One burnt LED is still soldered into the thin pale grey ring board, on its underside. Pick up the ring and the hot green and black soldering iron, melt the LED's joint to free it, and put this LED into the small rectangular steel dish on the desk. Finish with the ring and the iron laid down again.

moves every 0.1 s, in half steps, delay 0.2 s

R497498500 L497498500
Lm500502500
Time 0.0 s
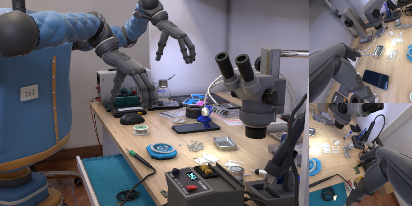C514 R483571524500600500589500454096t517487622i529606624m506607625r482607621e428522463 L515558617500600500411500546096t517513622i529394624m506393625r482393621e469546693

Lm500519499r501511502
Lm500544486r504542495
R497496498 L496496499i500501500m500555464r505563468
Lm500541458r504551450
Lm500518470r501523457
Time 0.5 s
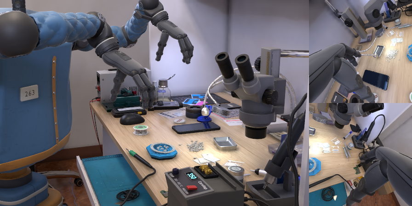C514 R483571524500600500589500454096t517487622i529606624m506607625r482607621e428522464 L516558617499600500411500546085t517513622i529394624m506428617r485423620e469546693

R497498500
Lm500501494r500501493
Lm500500495r500499495
Rm500498500
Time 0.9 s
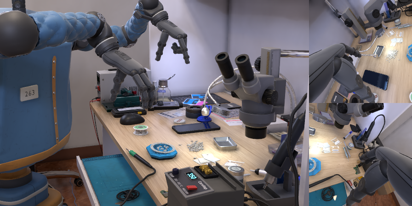C514 R483571524500600500589500454096t517487622i529606624m506607625r482607621e428521463 L515558617499600500411500546071t517513622i529395624m506456579r487461571e469545693

Rm500481499r501490501
Rm500456486r504458495
Ri500499500m500445464r505437468
Rm500459458r503449449
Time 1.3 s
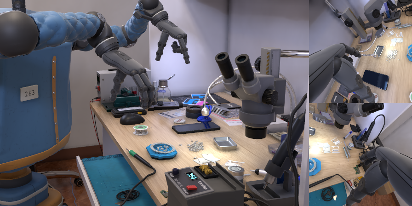C514 R483571524500600500589500454096t517487622i529606624m506594624r483600622e428521464 L515558617499600500411500546071t517513622i529395624m506456575r487460567e469545694

Rm500482470r501478455
Rr500497477
Rm500499494r500500492
Ri500499501m500500495r500500497 Li500501501
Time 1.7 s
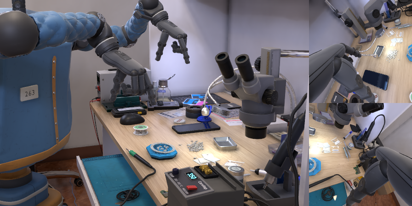C514 R483571524500600500589500454071t517487622i529605624m506544581r487540571e428521464 L515558617499600500411500546071t517513622i529395624m506456575r487460567e469545694

R497504500500498500500t500506502i499489502 L494504495500502500500t500494502i499511502
R495512504500494500500t500511502i498484500 L489514484500508500500t500489502i498516500
R495522506500490500500t500512501i499487498 L486524472498512499500t500488501i499513498
R494528508501488498500t500511499i499490492 L484532465500514497500t500489499i499510492
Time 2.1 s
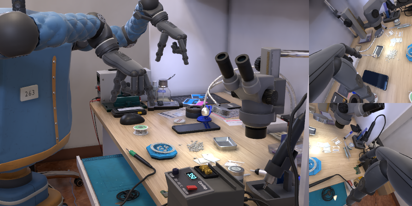C514 R483572524500600500589500455064t517490623i528598625m506544575r487540567e428522463 L515559616499600500412500547064t517510623i528402625m506456575r487460567e469545693

R494530508501486498500t500510494i499489486 L482536464500516497500t500490494i499511486
R494532508500486500500t500512487i499489487 L482534461498516499500t500488487i499511487e492444507
R494532511500488500500t500512485i499490492 L482536461498518499500t500488485i499510492e488392506
R493532510500486500500t500510490i499490498 L480536463498516499500t500490490i499510498e494388495
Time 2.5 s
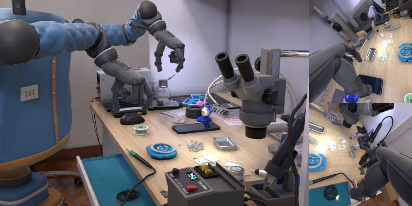C514 R483579526500600500593500464039t517506621i527580614m506544575r487540567e428525462 L512567608501600499418501557039t517494621i527420614m506456575r487460567e469544694

R493532510501486498500t500510495i499495499 L480536460498516499500t500490495i499511499
R496532509501486498500t500510499i499495500 L483536460498518499500t500490499i499505500
R496532509500486500500t500503499i499495498m500500499r500500499 L483536460497518498500t500489500i499505500
R494532511500486500500t500498500i500498500m500500499r500501500 L481536458497518498500t500492500
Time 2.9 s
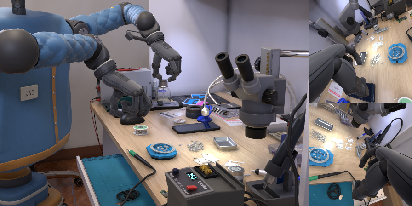C514 R482587528500600500597500474020t517520608i526570609m506544575r487540567e428530462 L509576599501600499425502567019t517480608i526433609m506456575r487460567e468522693

R494532511500486500500t500501500m500500501r500500501 L480536460498518499500t501501499i500505498m500500499r500500499
R494532508500486500500t500503500m500500501r500500501 L482536461498516499500t500504500i500501500m500499500r500500499
R498534509501488498500t500501500i500498500 L482536461498516499500t500499500m500500501r500500501
R503534510501490498500t501507498i500492497m500500497r500500497 L480536460497518500500m500500501r500500501
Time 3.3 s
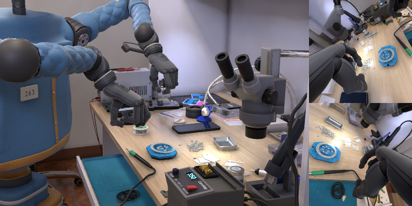C514 R481594531500600500599500485016t517523608i526567609m506544575r487540567e428534462 L505585591502600498435503576010t518473608i525438608m506456575r487460566e475513685

R507534508500492500500t500501500i500501500m500500499r500500499 L483534460497518500500t500498499i500501499
R512532507500494500500i500503501 L483534460498516499500t501494497i500507497m500500497r500500498
R515532506m500500501r500500501 L484536461497514498500t500499500i500500501m500500499r500500499
R518530506m500500501r500500501 L486538462497514498500t500497499i500502499m500500499r500500499
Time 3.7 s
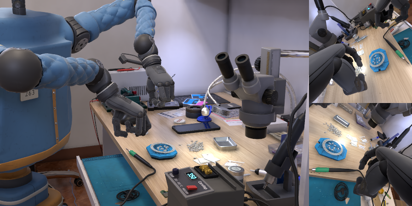C514 R483602533500600500600500492011t518527607i526564608m506544574r487540566e429539462 L502593582502600497446504584008t518471607i525438608m506456575r487460567e484511675

R521528506 L494540465498512499500t499501501i500496501m500500501r500500501
R519530504 L501544468500508500500
R519528504 L506542472
R518524503 L508536476
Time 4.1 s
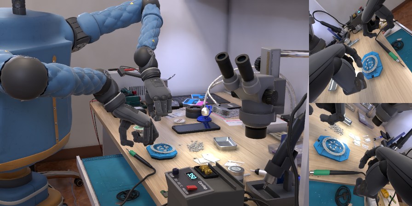C514 R487610534500600500600500493013t517525608i526567609m506544575r487540567e430544465 L500603573502600496454505589005t517469607i525439608m506456574r487460566e492515665

R512518504 L508528483498500499500
R508512503 L505518486
L502510491
R498500499 L500502497
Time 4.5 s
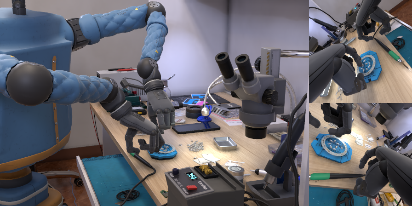C514 R491615535500600500600500493013t517525608i526567609m506544575r487540567e432548468 L502611569502600496455505589007t517470607i525437608m506456575r487460567e497521658

hold
hold
hold
hold
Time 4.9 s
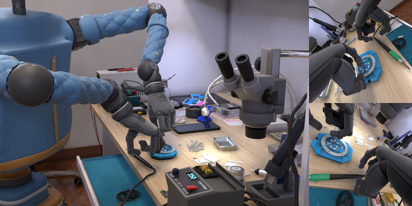C514 R492616535500600500600500493013t517525608i526567609m506544575r487540567e432548468 L503612568502600495455505589007t517470607i525437608m506456575r487460567e498522657

hold
R496494499 L496494499
hold
L497496500
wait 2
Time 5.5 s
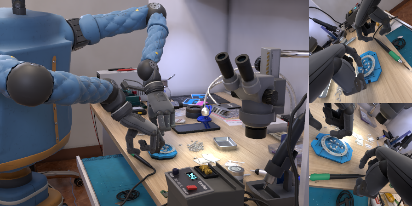C514 R491616535500600500600500493013t517525608i526567609m506544575r487540567e432548468 L502611568502600495455505589007t517470607i525437608m506456575r487460567e498522657

R499508502 L498502499
R499518502 L500508500
R499526502 L502512501e505500486
R499530502 L500514503501502498500e505502486
R497524500 L500516500e507502488
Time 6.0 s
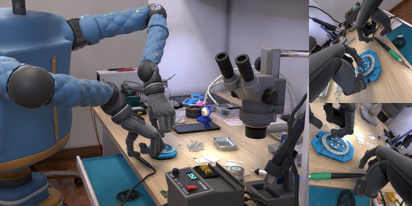C514 R492619535500600500600500493013t517525608i526567609m506544575r487540567e432549468 L503613568502600495455505589007t517470607i525437608m506456575r487460567e498523657

R497514500 L500516500500500500500e506506485
R498508499 L498512499
R498506499 L497506500
hold
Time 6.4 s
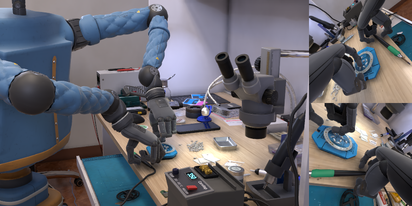C514 R492624535500600500600500493013t517525608i526567609m506544575r487540567e432553469 L503617568502600496456505590007t517470607i525437608m506456575r487460567e499523655

R497502500
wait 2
Rt500505500i500496500 L498502499
L498506499
Ri500495500
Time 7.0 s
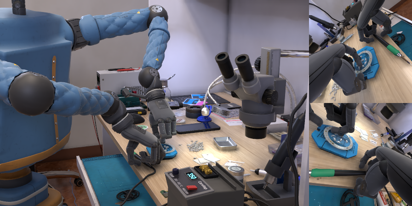C514 R492624535500600500600500493013t517525607i526567609m506544575r487540567e432553469 L503618569502600496456505590007t517470607i525437608m506456575r487460567e499524655

R496500499i500496500 L497502500
Ri500496501
Rt500502501i500496501
Ri500496500
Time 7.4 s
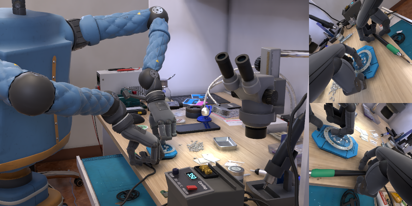C514 R492624535500600500600500493006t517530607i525561608m506544575r487540567e432554469 L503619568502600496456505590007t517470607i525437608m506456575r487460567e500526655

Rt500503500i500495500
Rt500504500i500495500
Rt500502499i500498499
Rt501509496i499492495m500500497r500500498
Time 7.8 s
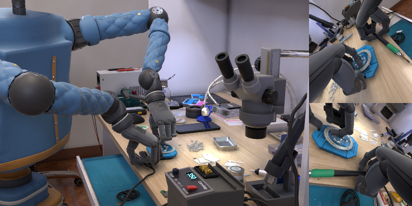C514 R492624535500600500600500493002t517532607i525557609m506544575r487540567e432553469 L503619568502600496456505590007t517470607i525437608m506456575r487460567e500526655

Rt502515492i499487490r500500497
Rt503516492i499486490m500500497
Rt504516493i499485491m500500497r500500497
Rm500500497r500496500
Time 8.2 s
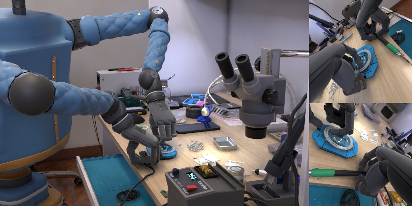C514 R492625535500600500600500493000t517534606i525555608m506544573r487540565e432554469 L503619568502600496456505590007t517470607i525437608m506456575r487460567e500526655

hold
hold
Rr500497502
hold
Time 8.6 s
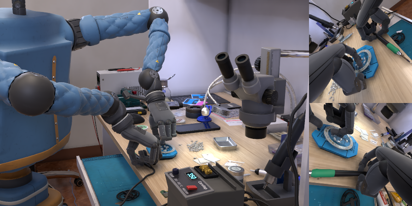C514 R492625535500600500600500493000t516535606i525554608m506544569r487537564e432554469 L503619568502600496456505590007t517470607i525437608m506456575r487460567e500526655

Rr500498502
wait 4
R498472496500502500500r500499501 L498496499t500494500i499504500
R496448489498506499500
R496446469492516497500 L496494499i499505500
R491460448490528497500 Li499505500
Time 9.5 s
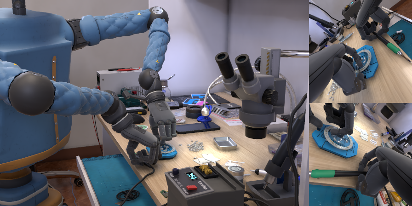C514 R491623535500600500600500492000t516535606i525554608m506544569r487534567e432552469 L503619568502600496456505590005t517469607i525438609m506456575r487460567e500526655

R491470438489534494500 Lt500499500
R491480438489534494500 Lt500498500i499505500
R491482438488534496500 Lt500502500i499505500
R491482438488534496500 Lt501499499i500502499
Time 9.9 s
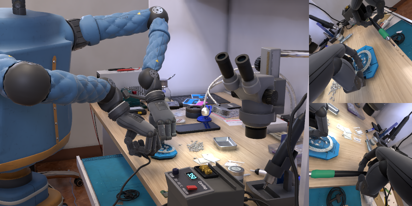C514 R490614525502600494596496474000t516535606i525554608m506544569r488533568e431547466 L503619568502600496456505590000t517464607i525444609m506456575r487460567e500525655

R490482440486534495500 Lt501492497i499506496m500500498r500500498
R490482440486534495500 Lt502487494i499510493m500500497r500500497
R491482438488534496500e498486496 Lt502487494i499510494m500500497r500500497
R491484438488534496500e503470500 Lm500500497r500500497
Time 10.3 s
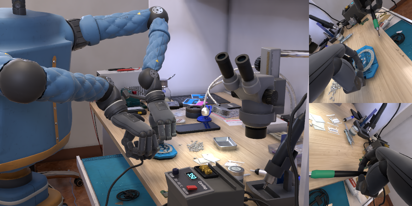C514 R489610511503599484586489450000t516535606i525554608m506544569r488533568e430545464 L503619568502600496456505590000t518462607i524449607m506456574r487460566e500525655

R491484446488530496500e506462505 Lt502489495i499510494m500500497r500500497
R492486454490526497500e507466508 Lm500500497r500500497
R495488464494520498500e505474506 Lm500500497r500500497
R496492475496514499500e505482506 Lt503489494i499511493m500500497r500500497
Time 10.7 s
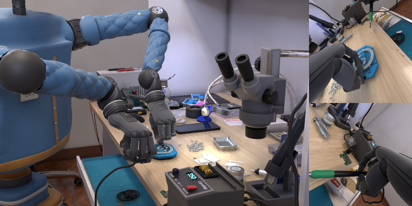C514 R487607498501597474571481432000t516535606i525554608m506544569r488533568e430539464 L503619568502600496456505590000t517459606i524450607m506456570r487460562e500525655

R497494488 Lm500500497
Lm500500497r500499498
hold
Lm500499498r500499499
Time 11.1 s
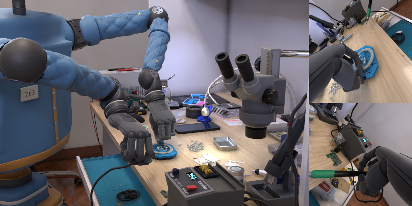C514 R487605492499596471563478425000t516535606i525554608m506544569r488533568e431535464 L503619568502600496456505590000t516458606i524451607m506456566r487460559e500525655

Lt503491496i499509495m500499498r500499499
L500496500t502496498i500503497m500500501r500500501
L500492500500502500500t501506501i501492500m500500506r500501505
L498492499500514500500t500513502i501485501m500502509r500502508
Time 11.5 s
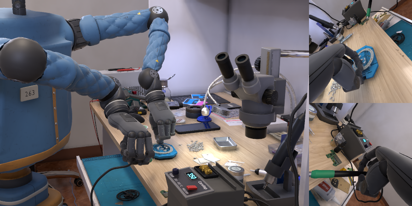C514 R487605492499596471563478425000t516535606i525554608m506544569r488533568e431535464 L503619568502600496456505590000t516458606i524451608m506455563r487458557e500525655

L498496496500528500500t500513503i501487502m500501508r500501508
L502498494500534500500t500508500m500500506
L501498496500530500500
L500500497500518500500t501500499
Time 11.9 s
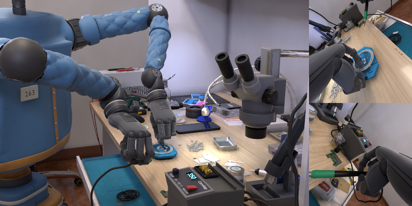C514 R487605492499596471563478425000t516535606i525554608m506544569r488533568e431535464 L503618568502600495466505594005t516469608i525438609m506457572r487460565e500522653

L498502499
L497502500i500501500
L497500500
Lt500499500
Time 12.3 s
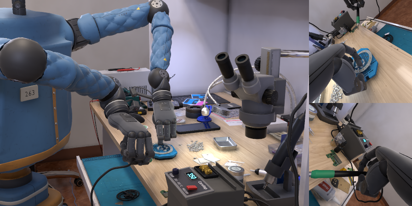C514 R487605492499596471563478425000t516535606i525554608m506544569r488533568e431535464 L504619567501600495480505598009t517471607i526436609m506456575r487460567e500519650

hold
hold
Lt500496501i499505500
hold
Lt500497500i499505500
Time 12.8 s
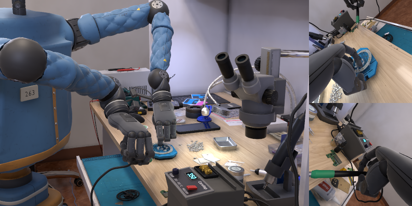C514 R487605492499596471563478425000t516535606i525554608m506544569r488533568e431535464 L504619567501600495480505598007t517470607i525437609m506456575r487460567e500519650

Lt500497500i499506500
Li499506500
Lt500497500i499506500
Lt500496499i500504499
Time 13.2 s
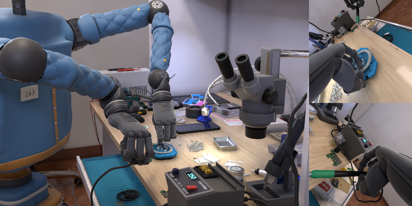C514 R487605492499596471563478425000t516535606i525554608m506544569r488533568e431535464 L504619567501600495480505598000t517466608i525445610m506456575r487460567e500519650

Lt501498498i500503498
Lt501492495i499507494m500500498r500500498
Lt502487493i499512491m500500497r500500497
Lt502486493i499513491m500500497
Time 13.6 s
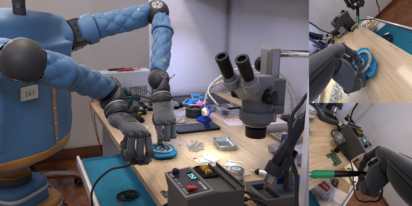C514 R487605492499596471563478425000t516535606i525554608m506544569r488533568e431535464 L504619567501600495480505598000t517466608i524447610m506456575r487460567e500519650

Lt503485492i499514491m500500497r500500497
Lm500500497r500500497
Lm500500497r500500497
Lm500500497r500500497
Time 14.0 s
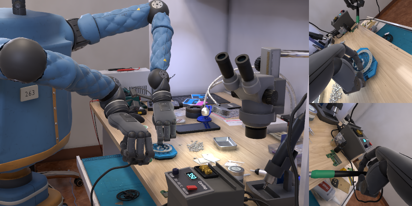C514 R487605492499596471563478425000t516535606i525554608m506544569r488533568e431535464 L504619567501600495480505598000t516465608i524447609m506456571r487460563e500519650

L496486505498500499500
L495462514496500499500m500500497r500499497
L492452537487500498500
L488458566475500494500t504489495i499511493m500500497e446524625
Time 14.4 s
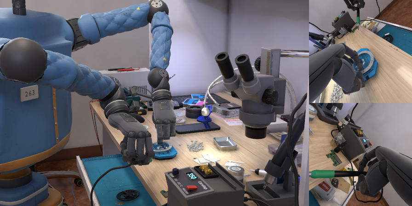C514 R487606492499596471563478425000t516535606i525554608m506544569r488533568e431535464 L504617568501600494480506598000t515465608i524448610m506456567r487460559e500519651

L485470576470498493500t504492496i499508494m500500499r500499500e432544634
L486480565474498495500t504495498i500505497m500500501r500499501
L490486553478500496500t504496498i500504497m500500503r500500503
L491490548482500497500m500500504r500501503
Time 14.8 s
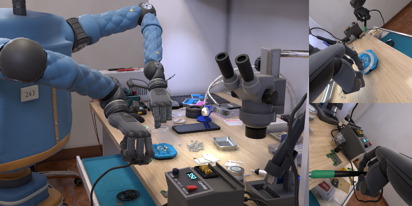C514 R487605492499596471563478425000t516535606i525554608m506544569r488533568e431535464 L502609581506597476480525595000t515465608i524448610m506456565r487458558e488522674

L495488536488500496500r500501503
L495490524491500498500m500500502
L495494516493500500500m500500502
L495494516494500498500r500500501
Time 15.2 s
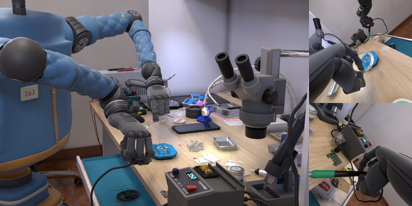C514 R487605492499596471563478425000t516535606i525554608m506544569r488533568e430535464 L500607589508593464481537591000t516465608i524448610m506456569r487459561e474530690

L496492519494500498500
L494492518494500498500
L494494515494500498500
L491494516493500500500
